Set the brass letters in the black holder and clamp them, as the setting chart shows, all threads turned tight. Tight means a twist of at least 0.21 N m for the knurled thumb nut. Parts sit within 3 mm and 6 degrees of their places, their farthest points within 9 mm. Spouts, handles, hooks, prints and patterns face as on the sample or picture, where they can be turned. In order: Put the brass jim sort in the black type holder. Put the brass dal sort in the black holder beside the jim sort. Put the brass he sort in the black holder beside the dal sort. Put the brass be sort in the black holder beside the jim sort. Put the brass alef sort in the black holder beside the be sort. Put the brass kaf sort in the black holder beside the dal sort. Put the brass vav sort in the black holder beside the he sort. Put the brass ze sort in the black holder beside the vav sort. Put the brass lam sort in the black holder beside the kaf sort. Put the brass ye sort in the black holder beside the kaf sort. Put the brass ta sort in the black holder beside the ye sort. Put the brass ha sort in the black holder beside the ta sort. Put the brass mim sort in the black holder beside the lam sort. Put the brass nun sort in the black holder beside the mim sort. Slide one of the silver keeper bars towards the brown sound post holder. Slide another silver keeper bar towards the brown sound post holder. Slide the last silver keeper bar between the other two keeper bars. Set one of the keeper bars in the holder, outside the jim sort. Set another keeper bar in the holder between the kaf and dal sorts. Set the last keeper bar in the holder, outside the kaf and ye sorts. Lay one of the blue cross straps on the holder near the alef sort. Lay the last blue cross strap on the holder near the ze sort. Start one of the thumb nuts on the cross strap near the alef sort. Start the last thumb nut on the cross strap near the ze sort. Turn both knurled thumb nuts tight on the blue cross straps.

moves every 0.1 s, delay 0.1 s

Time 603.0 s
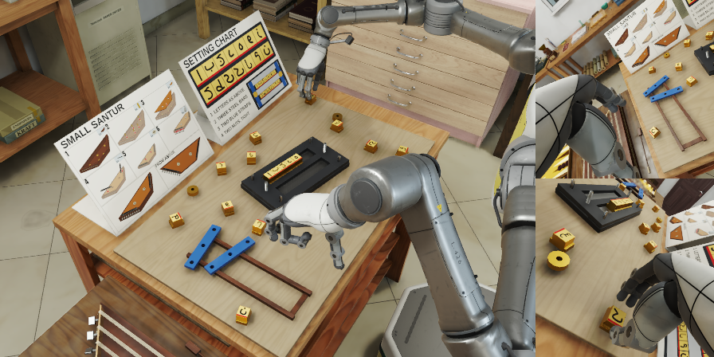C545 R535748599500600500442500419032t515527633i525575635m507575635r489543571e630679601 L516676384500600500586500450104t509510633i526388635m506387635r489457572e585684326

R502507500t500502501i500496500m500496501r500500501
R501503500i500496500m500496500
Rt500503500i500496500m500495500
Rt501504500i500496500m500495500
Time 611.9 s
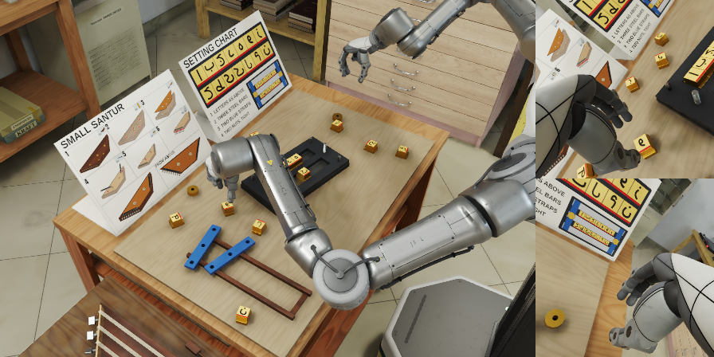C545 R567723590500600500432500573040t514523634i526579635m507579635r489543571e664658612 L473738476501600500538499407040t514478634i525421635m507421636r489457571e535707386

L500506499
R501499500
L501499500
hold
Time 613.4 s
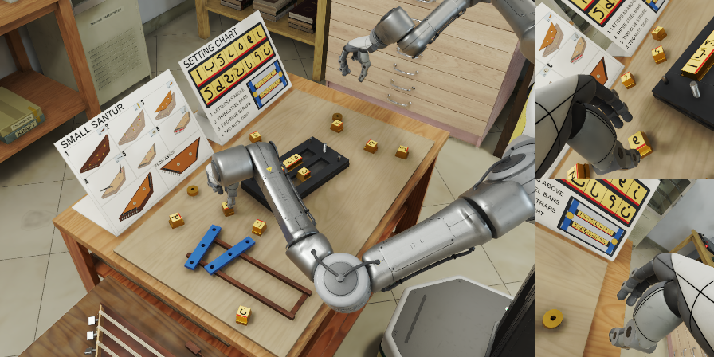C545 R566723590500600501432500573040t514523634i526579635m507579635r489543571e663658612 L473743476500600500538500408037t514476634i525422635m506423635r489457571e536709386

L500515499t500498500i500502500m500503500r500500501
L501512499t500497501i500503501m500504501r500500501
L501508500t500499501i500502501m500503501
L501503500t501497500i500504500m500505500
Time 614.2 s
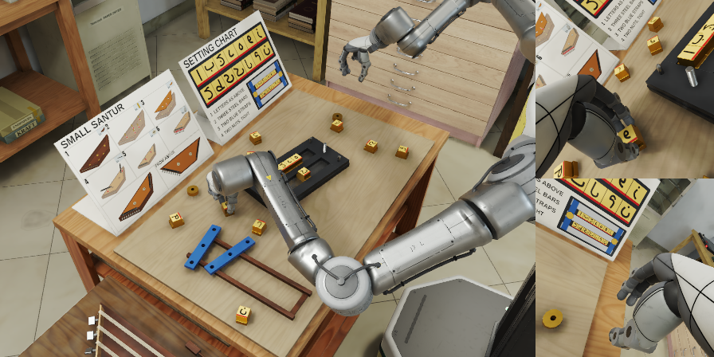C545 R566723590500600501432500573040t514523634i526579635m507579635r489543571e663658612 L473749476500600500538500408023t515470635i525431636m507431636r489457571e537712386

Lt502484495i499506498m500507497r500500497
Lt503476492i499509496m500511496
L501498500t502476492i499510496r500500497
L501493500t502477493m499511496r500500497
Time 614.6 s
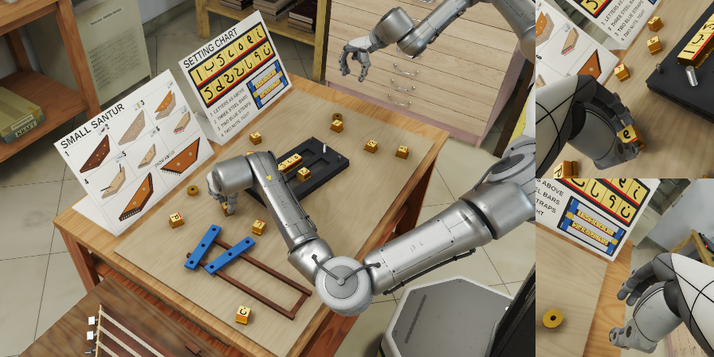C545 R566723590500600501432500573040t514523634i526579635m507579635r489543571e663658612 L473749476500600500538500408020t516468634i526431635m507431635r489457568e537712386

L502486500t502477493i498510497r500500497
L504474502500499501500t502478493r500500497
L507464505t502478493r500499497
L515463513500497500500t502478493r500499497
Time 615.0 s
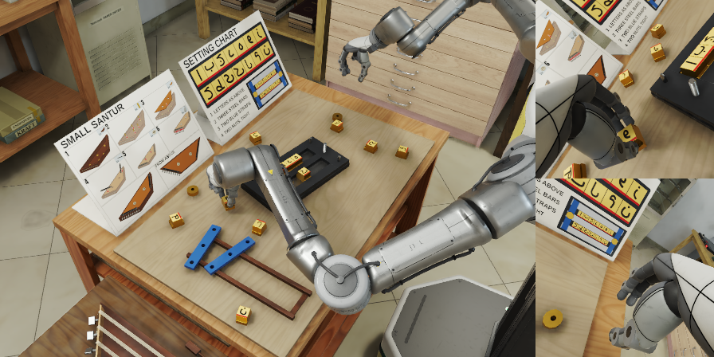C545 R566723590500600501432500573040t514523634i526579635m507579635r489543571e663658612 L475737478499600500539500408020t516467634i525431635m506431635r489456564e536708386

L525470522500495499500t502478493i499511497r500499497
R501500500 L534482530500494500500t502478493r500499497
L540492535500493500500t502478493
L543497538500492500500t502478493r500499499
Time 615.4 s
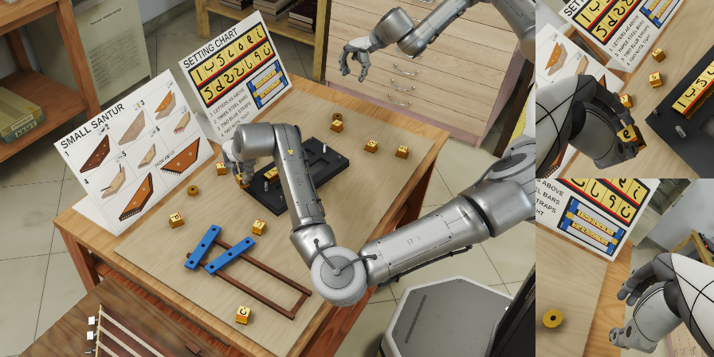C545 R566723590500600501432500573040t514523634i526579635m507579635r489543571e663658612 L487731489500600500547500412020t516467634i526431635m506431635r489455561e534709391

L543498539500492500500t502478493r500498499
L544499539500492500500t502478493
L544499539500492499500t502478493
L543498538500492499500t502478493
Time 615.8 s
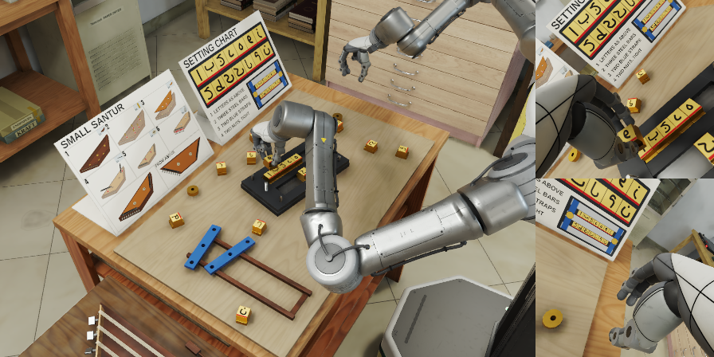C545 R566723590500600501432500573040t514523634i526579635m507579635r489543571e663658612 L506731506500600500558500419020t516468634i526431635m506431635r489453560e534715404

L542499537500492500500t502478493
L538499533500493500500t502478493
L531501527500495500500t502478493
L521507517500496500500t502478493
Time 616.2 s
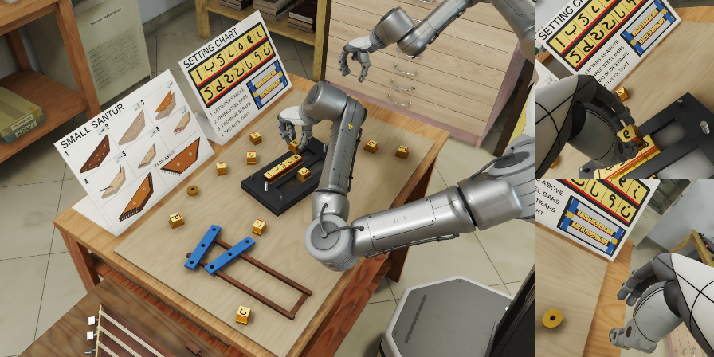C545 R567723590500600500432500573040t514523634i526579635m507579635r489543571e663658612 L522732521500600500566500425020t516468634i526431635m506431635r489453560e535719421

L512512509t502478493
L505513503t502478493
L501509500t502478493
L500504498t502478493
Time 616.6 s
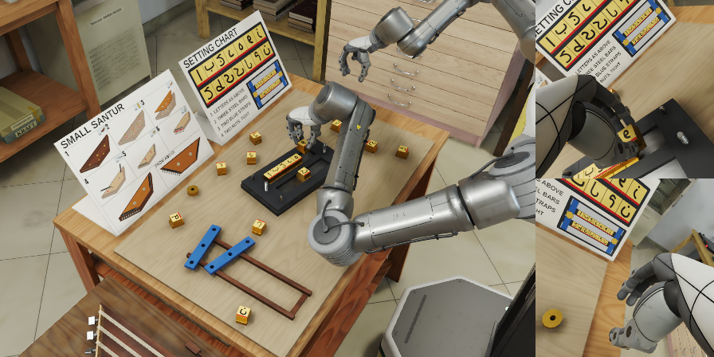C545 R566723590500600500432500573040t514523634i526579635m507579635r489543571e663658612 L525737523500600500568500426020t516468634i526431635m506431635r489453560e538722423

Lt501478493
Lt501478493
Lt501478493
L501499499t501478493
L500501499t501478493
L499503499500501500500t501478493
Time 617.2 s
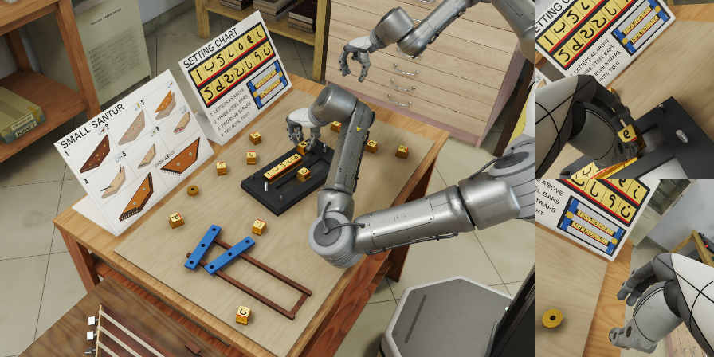C545 R567723590500600500432500573040t514523634i526579635m507579635r489543571e663658612 L525737523500600500568500426020t516468634i526431635m506431635r489453560e538722423

L500504499500502500500t501478493
L500504499t501478493m500511496
L500504498t501478493
L500504498t501478493
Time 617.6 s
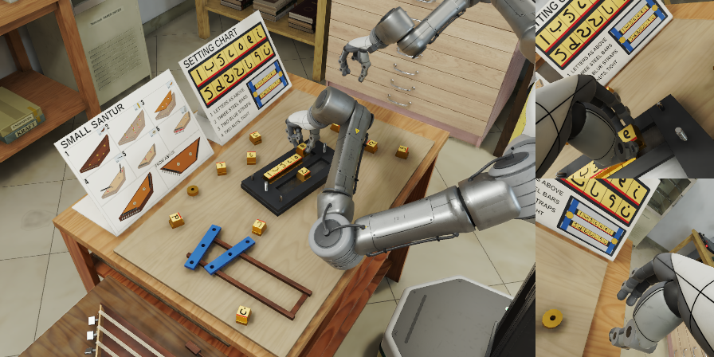C545 R567723590500600500432500573040t514523634i526579635m507579635r489543571e663658612 L524740523500600499566499425020t516468634i526431635m507431635r489453560e538723422

L500504498501500501500t501478493
L500504498t501478493
L500504498t501478493
L501504499t501478493
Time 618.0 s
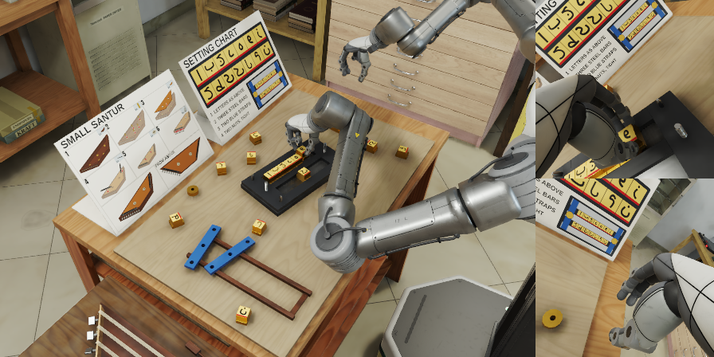C545 R567723590500600500432500573040t514523634i526579635m507579635r489543571e663658612 L524742523499600500566501425020t516468634i526431635m507431635r489453560e539725421

L501504499t501478493
L501504499t501478493
L501504499t501478493
L501503499t501478493
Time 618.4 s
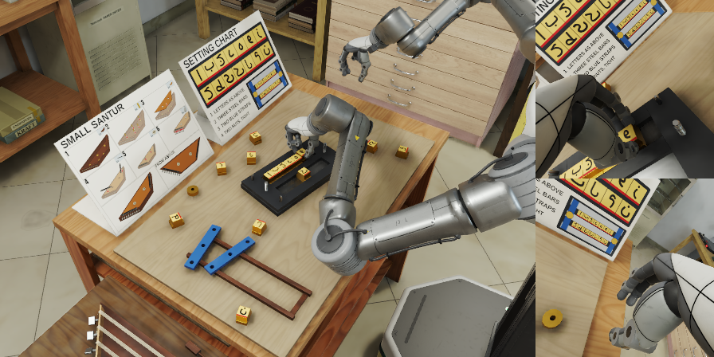C545 R567723590500600500432500573040t514523634i526579635m507579635r489543571e663658612 L524745523499600500566500425020t516468634i526431635m507431635r489453560e540726420

L501502499t501478493
Lt501478493
Lt501478493
Lt501478493
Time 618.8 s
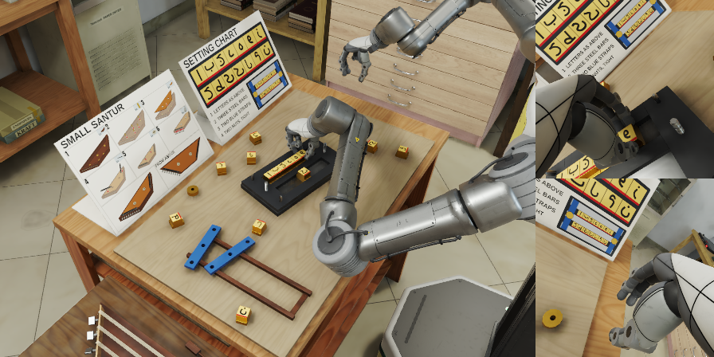C545 R567723590500600500432500573040t514523634i526579635m507579635r489543571e663658612 L524745523499600500566501425020t516468634i525431635m507431635r489453560e540726420

Lt501480493i498510497m500510496
Lt500491498i499504499m500505499
L500500499t500501500i501500500m499500500
L500499499i500499500m500499500
L501498499i500499500m500499500
L501493499500500499500t500500499i500499500m500499500
L500487499
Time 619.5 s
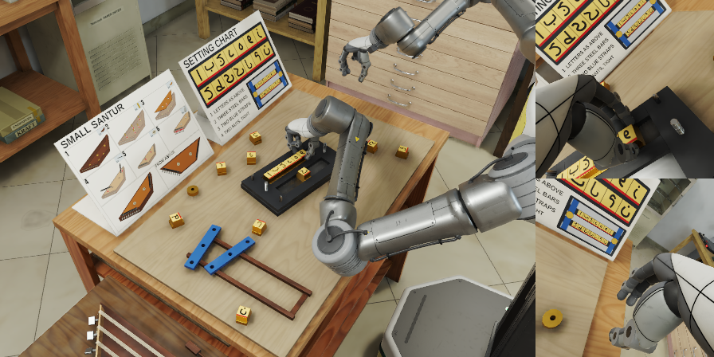C545 R566724590500600500432500573040t514523634i526579635m507579635r489543571e663658612 L524744523500600500566500425025t515470634i526429635m507429636r489453560e540726421

L498479498t499503500i500496500m500496500
L495473498500501500500t499507501i500493500m500493500r500502504
L484477497499504500500t499508501i500493500m500492500r500503507
L471486495499508500500t499505500r500503508
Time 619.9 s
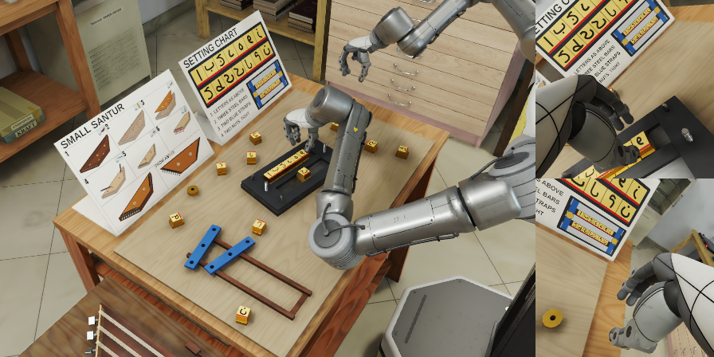C545 R567723590500600500432500573040t514523634i526579635m507579635r489543571e663658612 L519735522500600499563499422038t514476634i526422635m507422636r489456565e536720422

L458493492500511500500r500501506
L449497491501513500500r500501504
L444499490501514500500r500500503
L443499490501514500500
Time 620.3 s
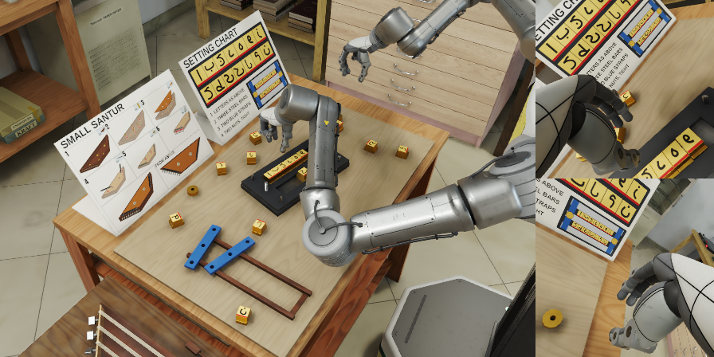C545 R566723590500600501432500573040t514523634i526579635m507579635r489543571e663658612 L500734520501600499549499413040t514477634i526421635m507420636r489457570e532712417

L443500490501515500500
L442499490501515501500
L447500491501513501500
L455503493501511501500
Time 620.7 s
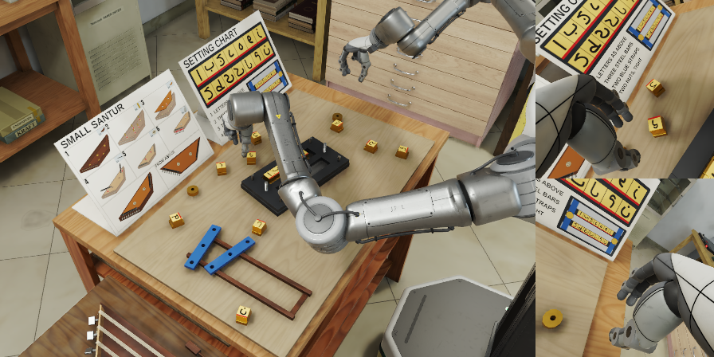C545 R566723590500600501432500573040t514523634i526579635m507579635r489543571e663658612 L476734516501600499529499404040t514477634i526421635m507420636r489456571e528702421

L469509495500508501500
L482515496500505501500
L493516498
L498512498
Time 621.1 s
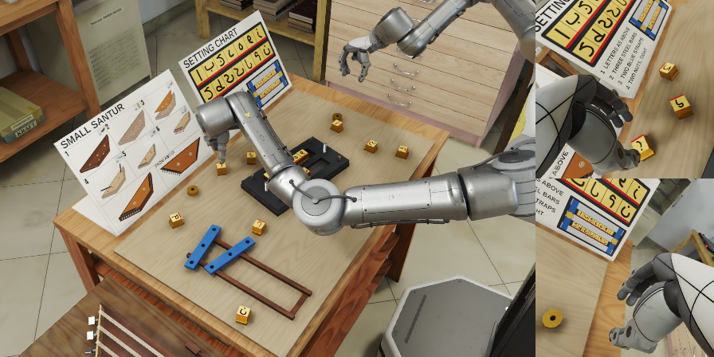C545 R566723590500600501432500573040t514523634i526579635m507579635r489543571e663658612 L466740515501600500520500402040t514477634i526421635m507420636r489456571e528700427

L500507499
L501502499
hold
hold
L501505499t500499500i500501500m500501500
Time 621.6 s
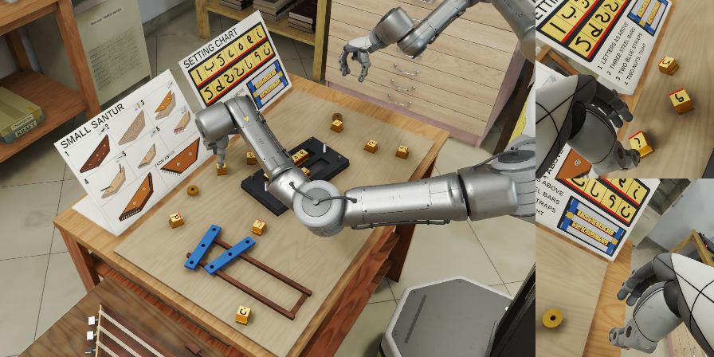C545 R567723590500600500432500573040t514523634i526579635m507579635r489543571e663658612 L466741515500600500521500402040t514477634i526421635m507420636r489456571e528701427

L501510499
L502513499500501501500t500493499i499503499m500504499r500500499
L502513499t500499500i500501500m500502500r500501500
L501511499t500497500i500504500m500505500
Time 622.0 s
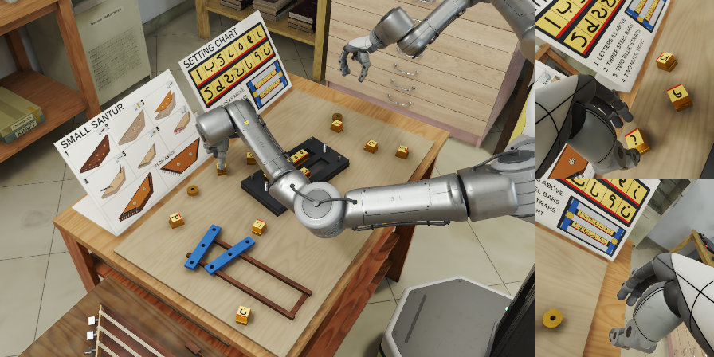C545 R566723590500600500432500573040t514523634i526579635m507579635r489543571e663658612 L466746515500600499520500402035t515474634i526423635m507423635r489456571e529703427

L501507499t500498500m500505500r500500501
L501503499t501497500i500505500m500505500
Lt501497500i500505500m500505500
Lt500497500m500505500
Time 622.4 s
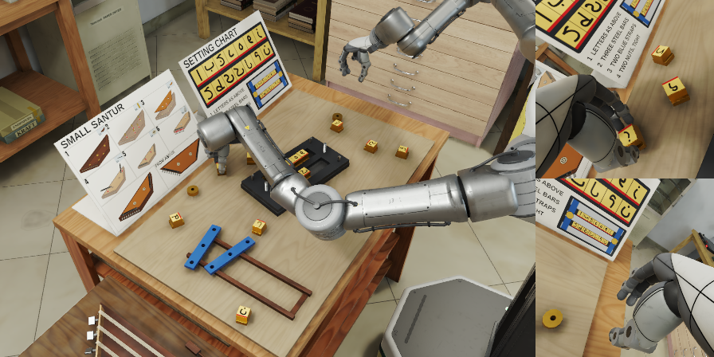C545 R566723590500600500432500573040t514523634i526579635m507579635r489543571e663658612 L466749515500600500520500402028t515472634i526428635m507428635r489457572e530704427

Lt500497500i500505500m500505500
Lt500501500i500505500m500501500
Lt500499500i499500500m500501499
Lt501490498i499503499m500505498r500500498
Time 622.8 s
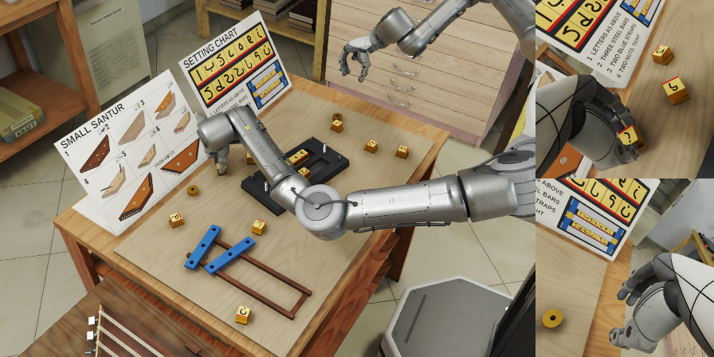C545 R567723590500600500432500573040t514523634i526579635m507579635r489543571e663658612 L466749515500600500520500402024t515472634i526432636m507431636r489457572e530704427

Lt502481495i499506498m500509497r500500497
Lt502477493i499510497m499511496r500500497
L501498499t502478493r500500497
L501493499t502478493i498511496m499512495r500500497
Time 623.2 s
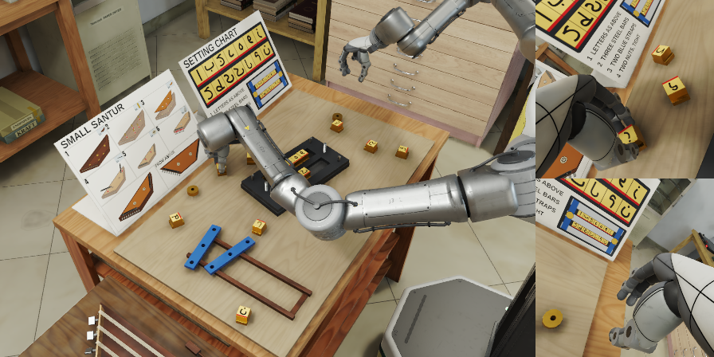C545 R566723590500600500432500573040t514523634i526579635m507579635r489543571e663658612 L466749515500600500520500402021t515469634i526432635m507432635r489456569e530704427

L502486499t502478493r500500497
L504474500500503500500t502478493r500500497
L507464501500507500500t502477493r500499497
L514463502501515500500t502477493i499510497r500499497
